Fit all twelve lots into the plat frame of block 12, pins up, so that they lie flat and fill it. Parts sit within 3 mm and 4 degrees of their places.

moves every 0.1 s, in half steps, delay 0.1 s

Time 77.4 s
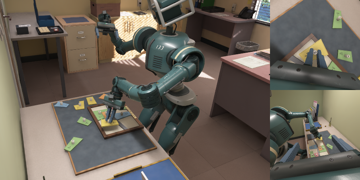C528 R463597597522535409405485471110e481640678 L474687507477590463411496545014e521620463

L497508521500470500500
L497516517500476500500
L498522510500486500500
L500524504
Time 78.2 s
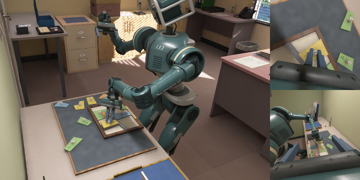C528 R463597597522535409405485471110e481640678 L473693513487590458402496521014e515627472

hold
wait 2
L499502498
L497506499501502502500
L497508499
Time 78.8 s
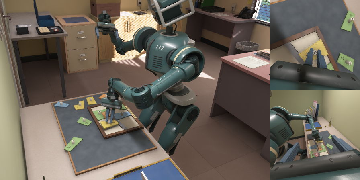C528 R463597597522535409405485471110e481640678 L473693513488590458402496520014e515627472

L500508500
L502506499
L503502501
hold
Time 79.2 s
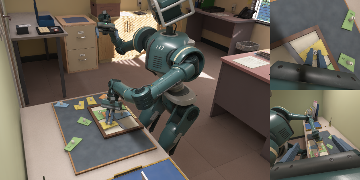C528 R463597597522535409405485471110e481640678 L473695513487590459402495521014e516628472

L501502502
L501504502501500497500
L500506500502500495500
L497506499504500494500
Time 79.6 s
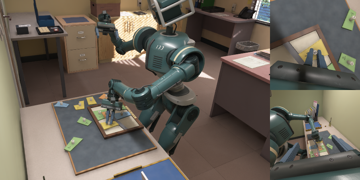C528 R463597597522535409405485471110e481640678 L473695513488590459402496520014e516628472

L497506499504500494500
hold
hold
L500500500500500500500
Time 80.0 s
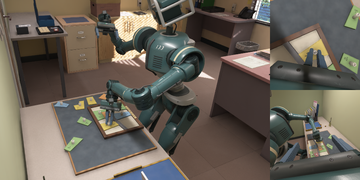C528 R463597597522535409405485471110e481640678 L473697513491592461402500520014e516629472

hold
L500500500500500500510
hold
hold
hold
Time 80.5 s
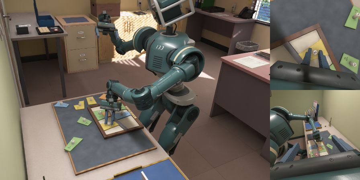C528 R463597597522535409405485471110e481640678 L473697513492592461402500520024e516629472

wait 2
L500488500
L499474498
L495470496500502500500
L488472490499506498510
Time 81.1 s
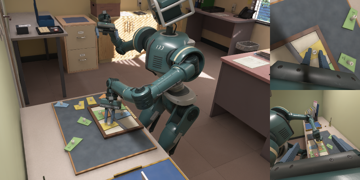C528 R463597597522535409405485471110e481640678 L473693513491592461402500521024e515627471

L473482478499514498500
L458494465500520500500
L447500453498526501500e504476487
L439500446496532502500
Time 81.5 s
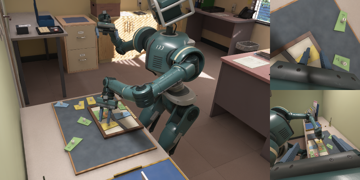C528 R463597597522535409405485471110e481640678 L464690505486591462406500535034e516622469

L434498446498534501500
L434498446498534501500
L436500445499534503500
L436500445499534503500
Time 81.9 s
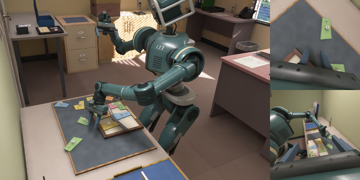C528 R463597597522535409405485471110e481640678 L451690495477591465417501555034e517619466

L434498446499534503500
L437498447499532503500
L445500454496528502500
L457504464498522501500
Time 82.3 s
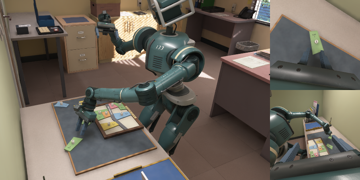C528 R463597597522535409405485471110e481640678 L437690483468590471433500574034e519618465

L473510478501514502500
L488516490499508503500
L496514497
L500510500
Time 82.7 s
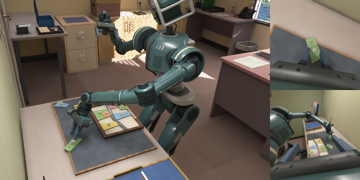C528 R463597597522535409405485471110e481640678 L432693478464590473440500580034e518620466

hold
hold
hold
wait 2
L499510498
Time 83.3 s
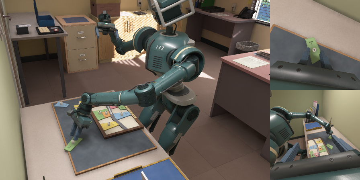C528 R463597597522535409405485471110e481640678 L432693478464589473440500580034e518620466

L498518496502500499497
L496526497
L495526496500498500496
L496520497
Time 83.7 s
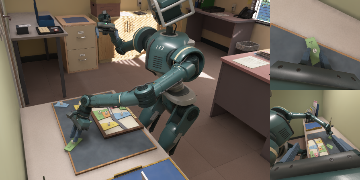C528 R463597597522535409405485471110e481640678 L431697478465590474440500580031e517622467

L499510498
L499504498
hold
hold
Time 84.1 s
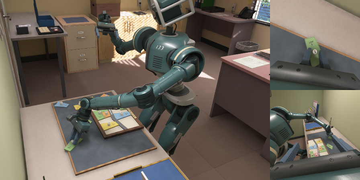C528 R463597597522535409405485471110e481640678 L431700477465590474440500580027e517624468

L501500502499500498480
hold
L500500500500500500500
hold
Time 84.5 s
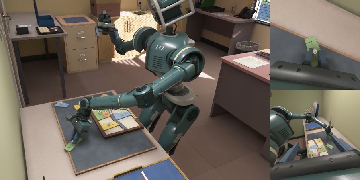C528 R463597597522535409405485471110e481640678 L431700478465590473440501580015e517624469

hold
hold
L500484500
L500466500e502474490
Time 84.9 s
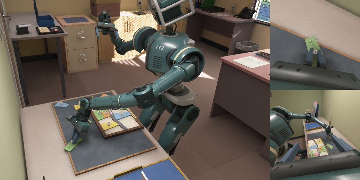C528 R463597597522535409405485471110e481640678 L431700478465590473440500580014e517624469

L504448503500502500500
L515442508500506500500
L533456517501512502500
L550478528501520502500
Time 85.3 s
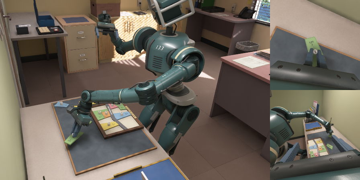C528 R463597597522535409405485471110e480640678 L433688479464590475442500582014e518618465

L566494536499526503500
L577500542499530503500
L581502544499530503500
L581502544499530503500e551492467
